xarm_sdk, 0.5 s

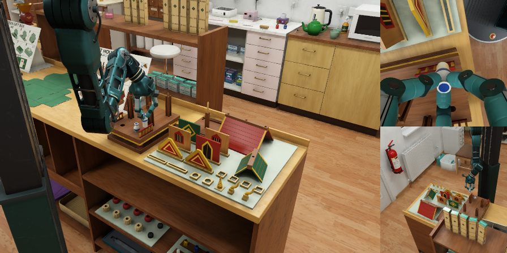R 308 240 1029, 1 -1 -100, -97 23 -2, 9, tips 0 -13 152, 11 6 152, -11 6 152. Base. Camera 5 -866 1627, 36 79 -50, 91 -40 2
arm.set_servo_cartesian([308.0, 240.5, 1028.6, -179.1, -0.4, -103.2])
arm.set_gripper_position(51)
arm.move_thumb(0.0, -12.6, 151.6)
arm.move_index(11.3, 6.5, 152.2)
arm.move_middle(-10.9, 6.3, 151.7)
base.move(0.0, 0.0, 0.0)

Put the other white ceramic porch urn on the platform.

arm.set_servo_cartesian([258.4, 351.2, 1041.2, -179.6, 0.1, -91.7])
arm.set_gripper_position(0)
arm.move_thumb(0.0, -4.3, 147.4)
arm.move_index(-0.9, -1.0, 145.0)
arm.move_middle(0.4, -0.3, 144.8)
